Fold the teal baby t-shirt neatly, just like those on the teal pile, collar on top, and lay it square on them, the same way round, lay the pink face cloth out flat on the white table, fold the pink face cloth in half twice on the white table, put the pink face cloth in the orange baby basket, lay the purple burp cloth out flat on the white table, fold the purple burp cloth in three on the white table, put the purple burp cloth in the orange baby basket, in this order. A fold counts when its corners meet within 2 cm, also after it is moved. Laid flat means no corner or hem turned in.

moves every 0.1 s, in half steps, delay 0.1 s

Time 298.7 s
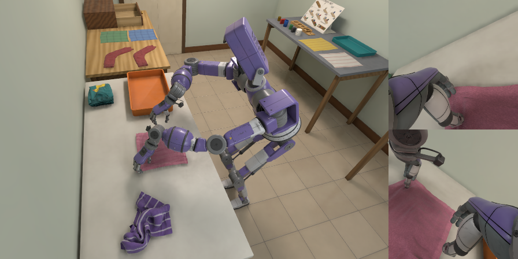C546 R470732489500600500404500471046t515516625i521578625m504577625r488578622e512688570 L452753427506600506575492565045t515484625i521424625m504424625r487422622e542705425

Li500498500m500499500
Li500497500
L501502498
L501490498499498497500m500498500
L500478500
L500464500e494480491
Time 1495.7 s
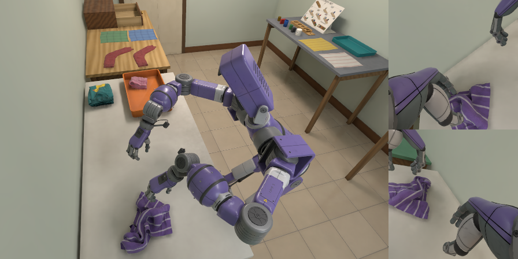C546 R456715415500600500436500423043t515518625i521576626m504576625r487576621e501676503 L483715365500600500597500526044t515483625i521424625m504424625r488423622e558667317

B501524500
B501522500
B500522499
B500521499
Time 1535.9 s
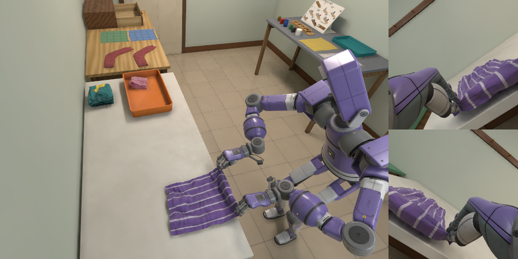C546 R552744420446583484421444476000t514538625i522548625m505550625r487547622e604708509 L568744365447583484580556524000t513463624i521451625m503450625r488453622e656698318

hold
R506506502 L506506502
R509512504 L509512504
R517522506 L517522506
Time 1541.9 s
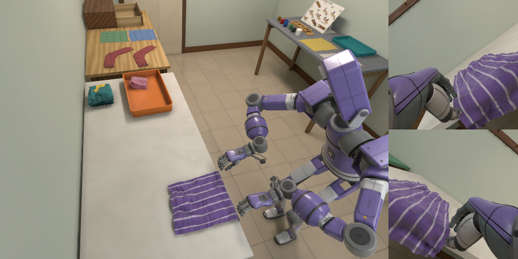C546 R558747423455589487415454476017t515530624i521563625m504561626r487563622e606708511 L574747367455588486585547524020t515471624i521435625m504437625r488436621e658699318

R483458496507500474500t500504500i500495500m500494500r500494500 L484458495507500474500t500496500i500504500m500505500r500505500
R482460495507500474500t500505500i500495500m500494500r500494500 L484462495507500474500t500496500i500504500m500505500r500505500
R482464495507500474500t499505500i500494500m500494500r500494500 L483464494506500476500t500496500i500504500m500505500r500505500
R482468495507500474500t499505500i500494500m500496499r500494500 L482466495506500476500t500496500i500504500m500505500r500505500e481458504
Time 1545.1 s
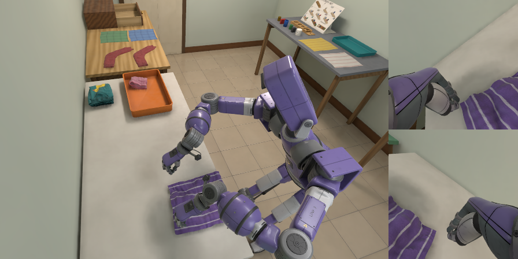C546 R491732404501600500404501473000t514541624i521551626m504549625r487551622e537690484 L507731348500600500596500527000t515458623i522448625m505450625r487449622e589680304

hold
hold
hold
hold
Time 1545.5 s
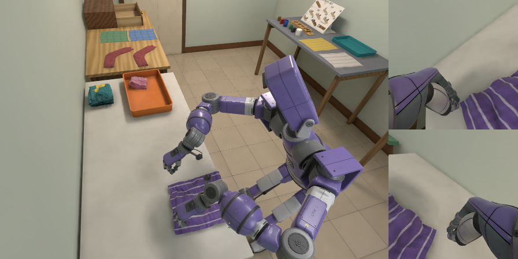C546 R492731404500600500404500473000t514541624i521551626m504549625r487551622e538690484 L508731348500600500596500527000t515458623i522448625m505450625r487449622e589680304

hold
R500506493 L496506499
R500514486 L491514499
R500524478 L488526497
R500532474 L486532496
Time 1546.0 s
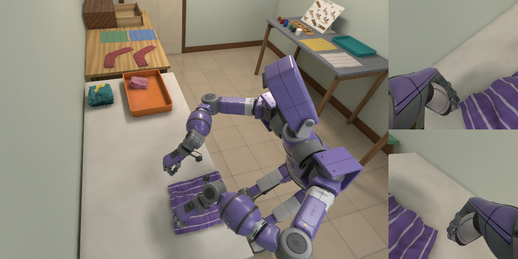C546 R492733403500600500404500473000t514541624i521551626m504549625r487551622e537691482 L507733348500600500596500527000t515458623i522448625m505450625r487449622e589680304

R500542471500498500500 L483542496500498500500
R500548471 L482546498
R500550478 L485552497
R500552486499500502500 L491552496
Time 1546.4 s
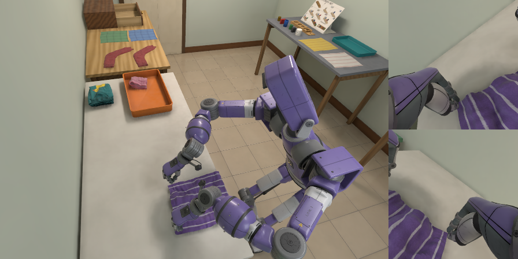C546 R492742397500600500404501472000t514541624i521551626m504549625r487551622e537695477 L504742347500600500596500528000t515458623i522448625m505450625r487449622e587685306

R499548490 L494550498e496518507
R500544493e503516492 L496544499
R499536497 L498534499
R498524499 L501524498
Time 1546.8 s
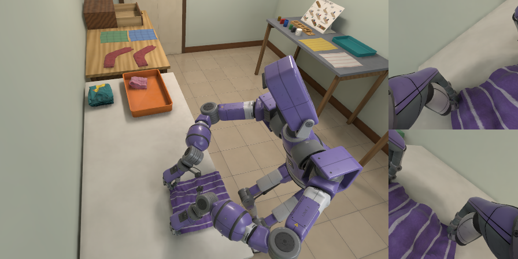C546 R492752395500600500404500472000t514541624i521551626m504549625r487551622e537700475 L502752347500600500596500528000t515458623i522448625m505450625r487449622e586689308

R501514498 L500512500
Ri500498499 Lt501492498i499505499m500504499r500504500
Rt502514495i499490497m500495498r500496500 Lt503480492i498512495m500508497
Rt503526488i498484493m500492496 L500500500t504469484i498518491m501511495
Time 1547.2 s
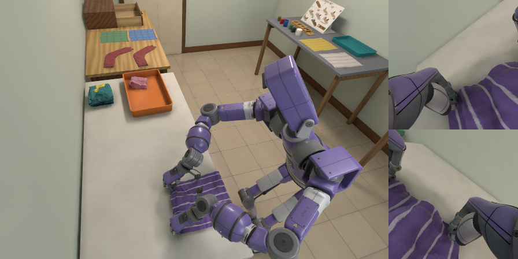C546 R492754395500600500404500472000t514542623i521551625m504549625r487551622e538701474 L502754347500600500596500528000t515457624i521448626m504451625r487451622e586691308

Rt504531484i498480491m501491495
Rt505529484i497481490 Li499518491m500510494
Lm497509494
Rt504527485 L502502501
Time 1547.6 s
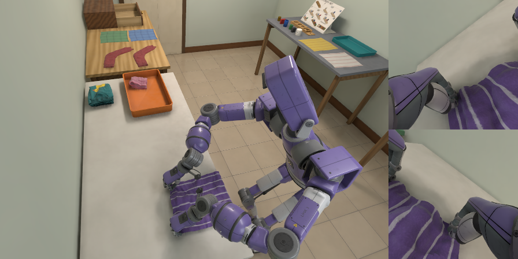C546 R492754395500600500404500472000t515546622i521551626m507549625r487547622e538701474 L502754347500600500596500528000t515453623i521447625m505453625r487453622e586691308

Ri497479490 Li498519491m501509495
hold
L500500500
Lt504473485
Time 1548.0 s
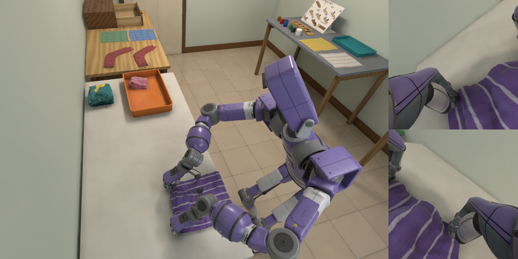C546 R492754395500600500404500472000t516546622i522551626m508549625r487547622e538701474 L503754347500600500596500528000t516453622i522447626m506453625r487453622e586691308

hold
R500502500 L500502500
hold
L500504500
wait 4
R497502501
R494502501 L497502498
R492502502 L494500494
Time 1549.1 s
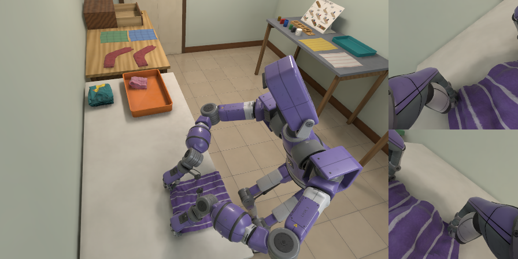C546 R491754395500600500404500472000t516546622i522551626m508549625r487547622e538701474 L503754347499600500596500528000t516453623i522447626m506453625r487453622e586691308

R488502504m497491495 L491502492
R483502504 L489502488
R481500504 L487502487
R479500503 L486504489
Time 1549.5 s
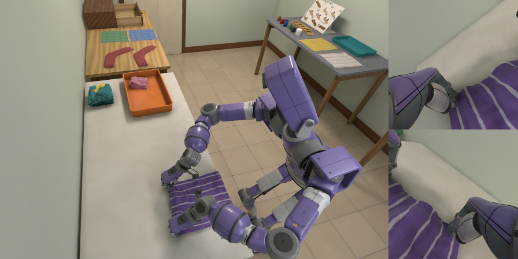C546 R489754395500600500404500472000t513548622i522549625m503548625r487547622e538701474 L501754345500600500596500528000t516453622i522447626m506453625r487453622e585691309

R480500501 L485504490501500498500
R481502497t506525486 L485502493
R482502495 L483504494
R482500495 L483504494
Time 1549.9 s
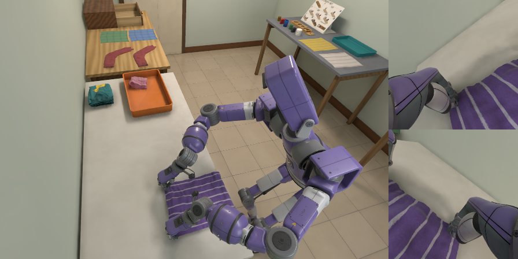C546 R485754395500600500404500472000t513548622i522549625m502548625r487547622e537701473 L498754343500600501596499528000t516453623i522447626m506453625r487453622e584691310

R482502495 L483504494
R480502494 L483504494
R480502494 L482504495
R480502494 L482502495
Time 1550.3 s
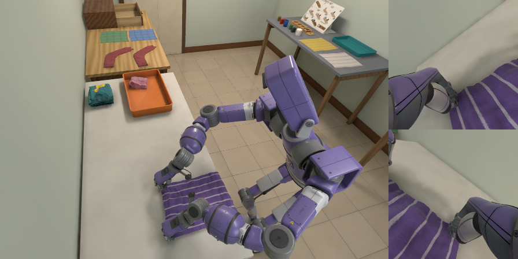C546 R481754394500600500404500472000t513548622i522549625m502548625r487547622e537701470 L494754342500600501596499528000t516453623i522447625m506453625r487453622e583691311

R480502494 L483504494
R479502496 L483504494
R479502496 L482502495
R480502494 L480504494
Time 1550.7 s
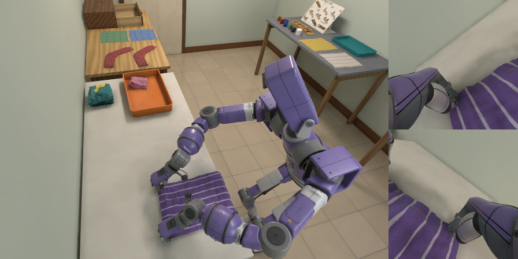C546 R477754393500600500404500472000t513548622i522549625m502548625r487547622e536700467 L491754341500600501596499528000t516453623i522447626m506453625r487453622e581691313

R480502494 L480504494
R480502494 L482504495
R480502494 L483504494
R480502494 L481504492
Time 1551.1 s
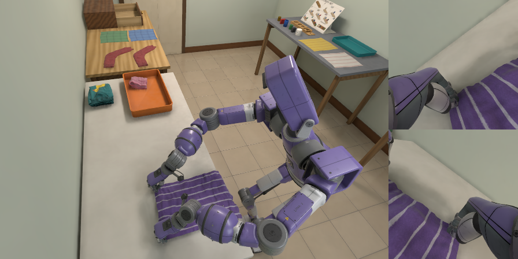C546 R473754392500600500404500472000t513548622i522548625m502548625r487547622e536700464 L487754340500600501596499528000t516453623i522447625m506453625r487453622e579691316

R479502496 L480504494
R480502494 L482504495
R483502494 L483504496
R484502495 L486504496
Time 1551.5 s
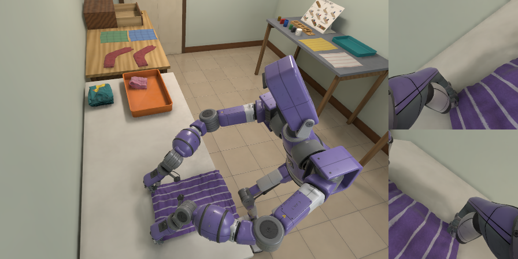C546 R469754391500600500404500472000t513548622i522549625m502548625r487547622e535700461 L483754338500600501596499528000t516453623i522447625m506453625r487453622e576692319

R488502497 L491504496
L492504497
hold
hold
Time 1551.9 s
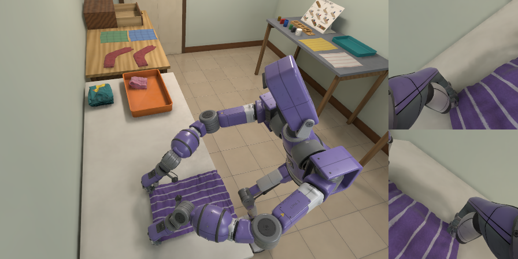C546 R467754390500600500404500472000t513548622i522549625m502548625r487547622e535699458 L481754338500600501596500528000t516453623i522447625m506453625r487453622e575692320

hold
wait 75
R496500499
R494500498 L496502499
R491500496 L492502497498500499500
